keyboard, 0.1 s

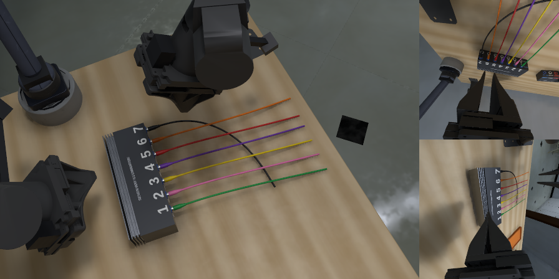R -193 539 212, 56 77 29, 69 -63 36, 0. L -57 513 313, -51 85 -16, 34 2 -94, 16. Camera 643, -4 90 44, 100 4 0

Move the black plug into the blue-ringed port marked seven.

esc
